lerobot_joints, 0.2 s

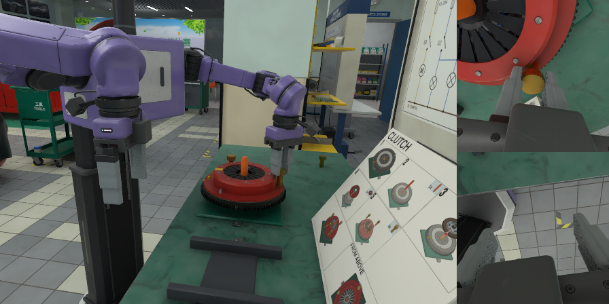R joints 134 71 46 126 -52 -96 48, 410 -280 186, 2 1 -100, 49 -87 0, 94. L joints 75 39 100 98 -65 -112 -111, 511 143 114, 0 0 -100, 41 91 0, 27. Torso joints 762. Base. Camera 823 -564 401, -54 78 -30, 81 58 4
{"right_j1.pos": 134.1, "right_j2.pos": 70.9, "right_j3.pos": 45.7, "right_j4.pos": 125.9, "right_j5.pos": -51.6, "right_j6.pos": -95.5, "right_j7.pos": 48.2, "right_grip.pos": 100, "left_j1.pos": 74.6, "left_j2.pos": 39.5, "left_j3.pos": 100.1, "left_j4.pos": 97.7, "left_j5.pos": -65.1, "left_j6.pos": -111.9, "left_j7.pos": -111.0, "left_grip.pos": 28, "t1.pos": 762.3, "forward.pos": 0.0, "left.pos": 0.0, "turn_left.pos": 0.0}

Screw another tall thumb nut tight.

{"right_j1.pos": 134.1, "right_j2.pos": 70.9, "right_j3.pos": 45.7, "right_j4.pos": 125.9, "right_j5.pos": -51.6, "right_j6.pos": -95.5, "right_j7.pos": 48.2, "right_grip.pos": 100, "left_j1.pos": 71.4, "left_j2.pos": 39.0, "left_j3.pos": 104.0, "left_j4.pos": 97.8, "left_j5.pos": -65.8, "left_j6.pos": -115.0, "left_j7.pos": -139.2, "left_grip.pos": 22, "t1.pos": 762.6, "forward.pos": -0.1, "left.pos": 0.0, "turn_left.pos": 0.0}
